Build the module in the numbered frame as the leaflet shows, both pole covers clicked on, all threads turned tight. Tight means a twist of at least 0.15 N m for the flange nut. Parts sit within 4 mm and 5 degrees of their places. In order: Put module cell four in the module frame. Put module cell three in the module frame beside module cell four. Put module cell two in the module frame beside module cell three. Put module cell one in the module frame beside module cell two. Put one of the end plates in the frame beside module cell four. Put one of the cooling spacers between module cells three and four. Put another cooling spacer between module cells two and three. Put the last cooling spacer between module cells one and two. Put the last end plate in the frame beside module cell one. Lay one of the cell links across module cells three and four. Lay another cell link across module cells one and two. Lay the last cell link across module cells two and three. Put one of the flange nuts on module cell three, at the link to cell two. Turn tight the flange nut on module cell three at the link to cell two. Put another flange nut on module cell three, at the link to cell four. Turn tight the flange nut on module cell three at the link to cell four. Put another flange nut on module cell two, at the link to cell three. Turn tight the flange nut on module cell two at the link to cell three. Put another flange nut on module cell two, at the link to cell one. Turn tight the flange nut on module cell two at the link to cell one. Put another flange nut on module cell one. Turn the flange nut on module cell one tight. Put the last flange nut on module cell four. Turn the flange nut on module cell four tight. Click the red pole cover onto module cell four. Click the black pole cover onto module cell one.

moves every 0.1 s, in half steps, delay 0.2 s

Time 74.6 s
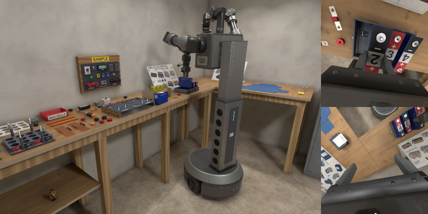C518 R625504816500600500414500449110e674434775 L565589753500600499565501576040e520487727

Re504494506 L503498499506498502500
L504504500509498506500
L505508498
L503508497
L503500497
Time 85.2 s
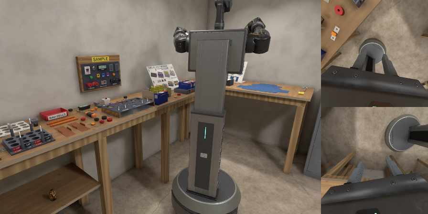C518 R645578677500600500465500406062e684468650 L585578683500600501600500490046e542478713

B491500500
B498500503
B501500510
B500500519
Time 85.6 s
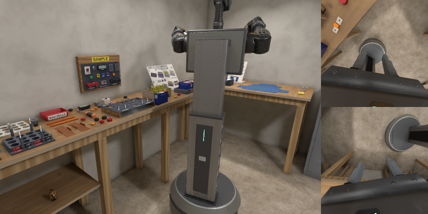C518 R643578673500600500465500406062e682468646 L583579679500600500600500490046e539478708

B500500528
B500500536
L494498498 B500500543
L497500501500498500500 B500500550
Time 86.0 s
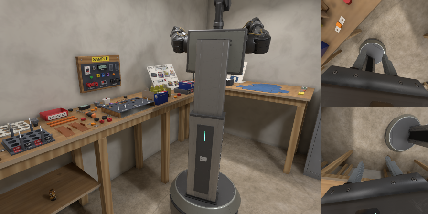C518 R638579677500600500471500404062e677468653 L577579679500600500600500496046e530478704

R499500502 B500500556
B500500563
B500500568
B500500572
